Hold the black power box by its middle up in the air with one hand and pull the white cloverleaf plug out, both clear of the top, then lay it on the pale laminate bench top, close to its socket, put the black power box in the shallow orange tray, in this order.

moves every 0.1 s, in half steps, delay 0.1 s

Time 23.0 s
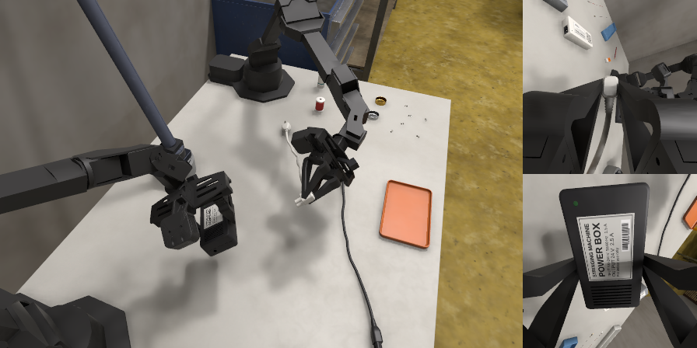C548 R483646341544590493588458522060 L517635350445536425440420506015

R487504464512526525500 L418512497501518487500
R483504460515532529500 L405532497504522483500
R480502458518532532500 L400550495506522483500
R478500459518534532500 L402560494508522482500
R477498462518534530500 L403560492506522483500
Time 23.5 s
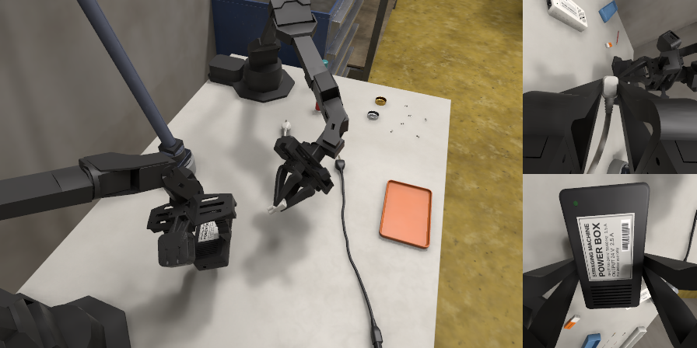C548 R479650333522597493598478501060 L501644351439545434433426511015

R478498465517532528500 L405558491506522483500
R482496470515526522500 L407556490507522485500
R486496475511520517500 L408552490507522485500
R492494484508514510500 L419548490505520485500
L433544491502516489500
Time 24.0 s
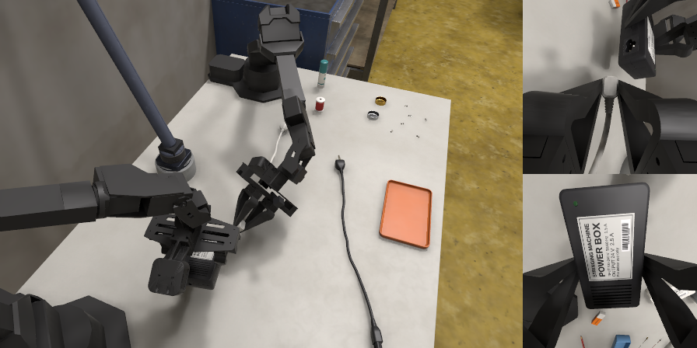C548 R475652326503600499598497482060 L484659350436556447428432516015

L452540490501512491500
L470536490
L488530490
L496522489
L498510490
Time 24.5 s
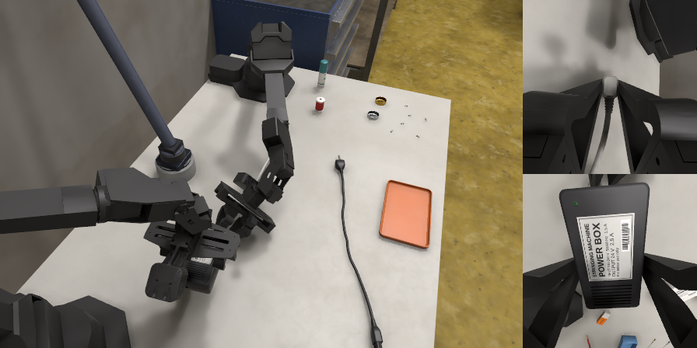C548 R474652325500600500598500479060 L474672351435562455425436519015

L498502490
hold
L497488493496500501500
hold
hold
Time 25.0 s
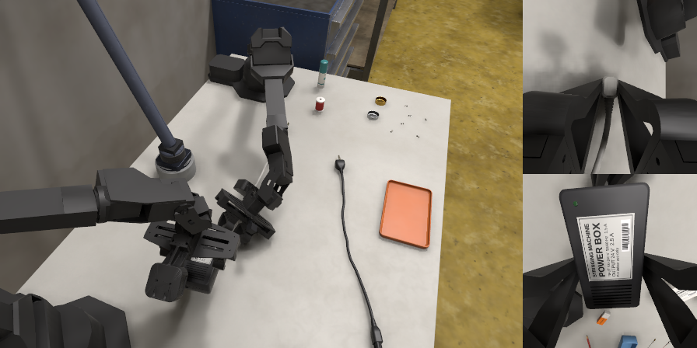C548 R474652325500600500598500479060 L474676350436562455425437520015

hold
L497478493496500501513
L499476492
hold
hold
hold
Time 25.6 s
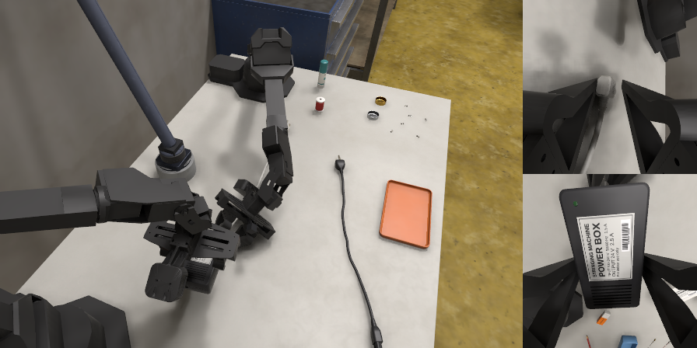C548 R474652325500600500598500479060 L474676350435562455425436520028

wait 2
L504468494493500498500
L510460498492500495500
L519444506489498489500
L530422512485496484538
R505490502 L540402515478496476500
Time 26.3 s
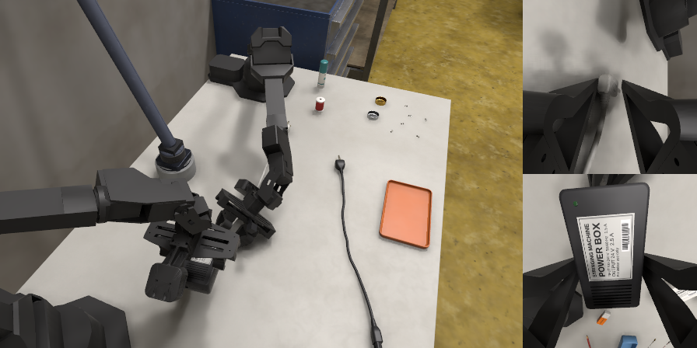C548 R474652325500600500598500479060 L474677352437563456424438520028

R511490507 L544386515473496469500
R519490512501498497500 L542382516471494464500
R528490517 L536384516469494458500
R534488523503496497500 L529386515469496456500
R538488526 L521386516468498454500
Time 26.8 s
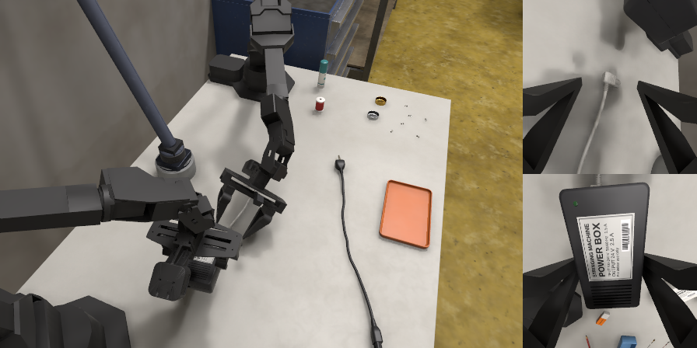C548 R476652326500600500598500479060 L483664356455570445411461524066

R540486528503496497500 L517388517468496454500
R541486529 L518390514466496455500
R538484528503496497500 L517402506469496456500
R533486526 L515416494469498458500
R527486522 L507434480474498465500
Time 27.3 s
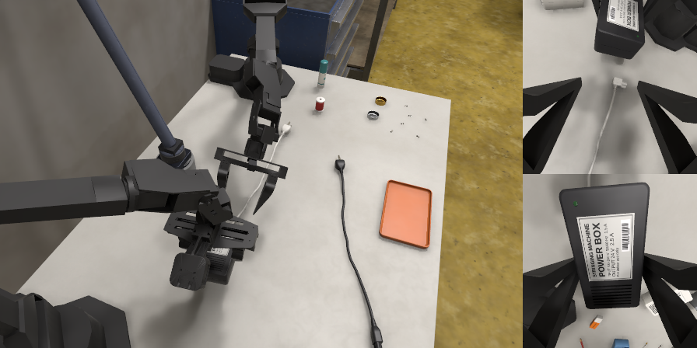C548 R482652330500600501598500481060 L487651360476571434404491526066

R522486518502498495500 L500446472476500471500
R516486513
L497454480485502489500
hold
hold
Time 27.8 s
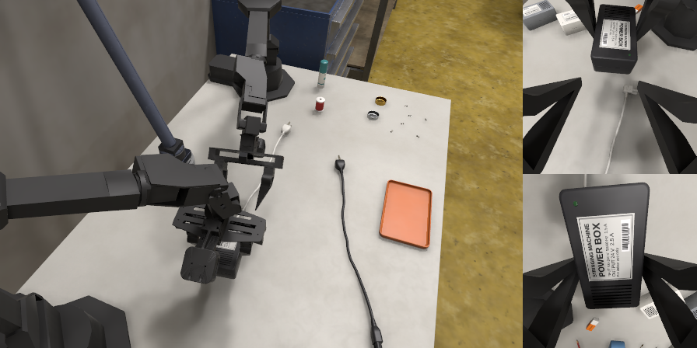C548 R484651332500600501598500482060 L488647357488567427404511525066

L498468490
hold
hold
L495472487
L495476481492502501500
L490482467493504503500
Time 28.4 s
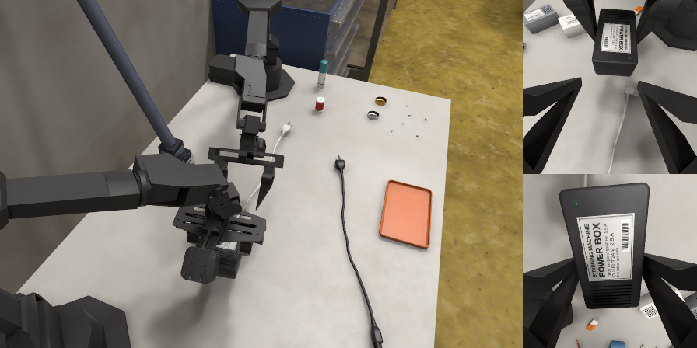C548 R484651332500600501598500482060 L488647356489567426404512525066

L485488454
L483492444495504504500
L483494442496504506500
L483490449
L482488458496502506482
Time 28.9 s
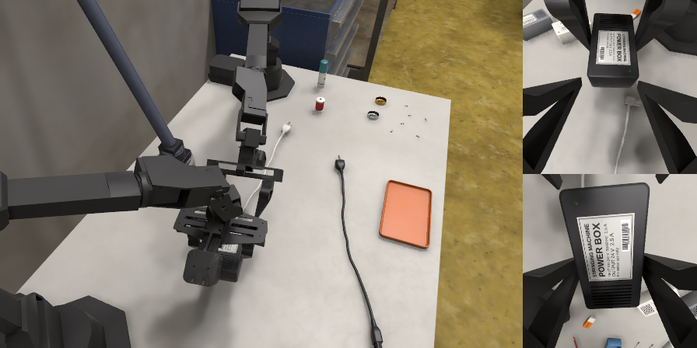C548 R485652330500600498599500484060 L487649348486566426405512528065

L476484471
hold
L475480486
hold
hold
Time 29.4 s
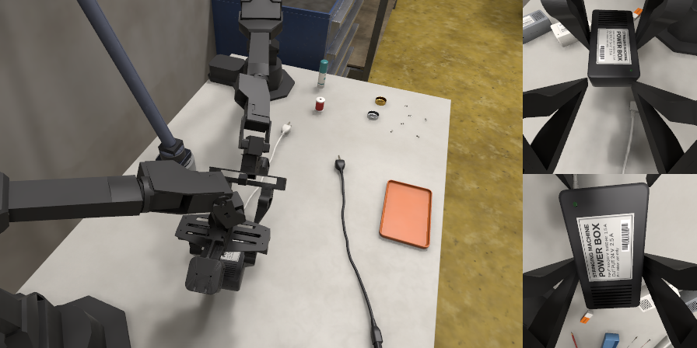C548 R486652326499600496599500484060 L488650345486567427405512529051

hold
L470478488492498507506
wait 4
L471474496
L474468504492498507515
L476458522490496508500
L480446537490496508500
L478438543489498504500
L480432537
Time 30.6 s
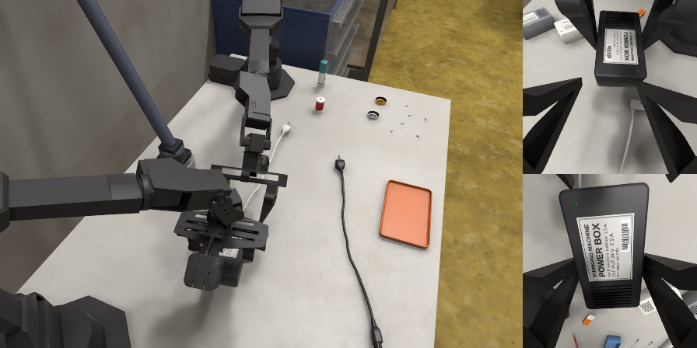C548 R485652329499600498599501483060 L489650348487566426404510526066

L486434525488500502500
hold
hold
hold
hold
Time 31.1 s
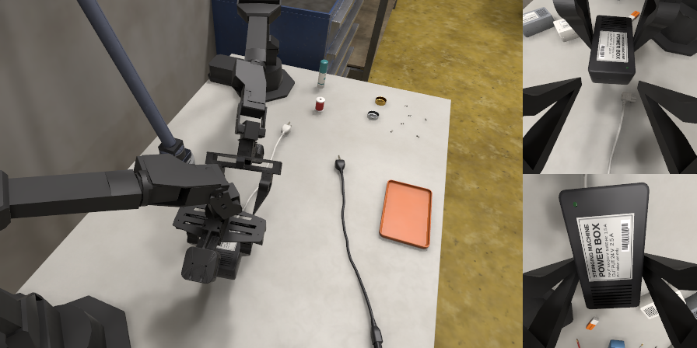C548 R484652332499600500598501482060 L486647353486565426404509526066

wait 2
L499470498494500500500
L498486494496500501500
L494488485496502501500
L491488471494504502500
L488488457495504504500
L487488449
L490490450495502504500
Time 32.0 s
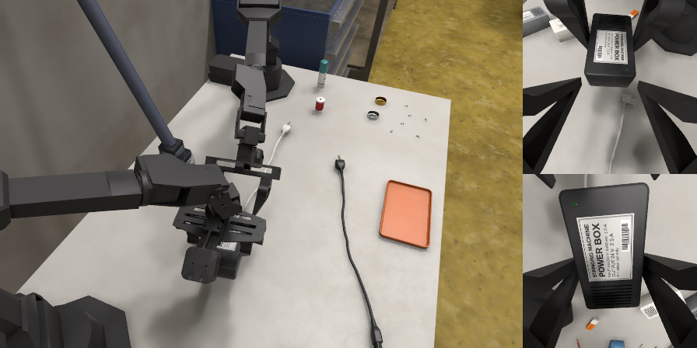C548 R484652332499600500598501482060 L485649351485565426404509528066

L493488458
L493484471
hold
hold
L497474493496500501482
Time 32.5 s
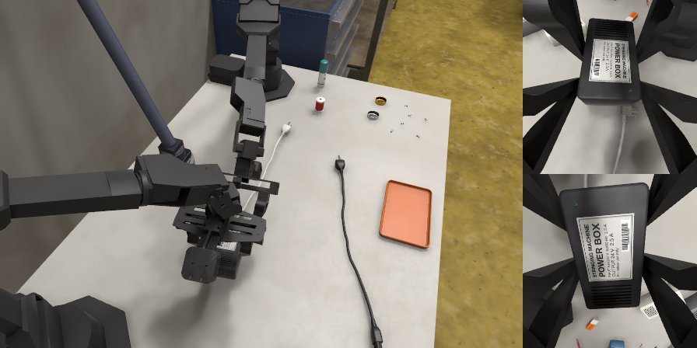C548 R484652332499600500598501482060 L484651344483565426404507528066

hold
L497474493
hold
hold
L495474493494500500500
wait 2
R511484507504500494510
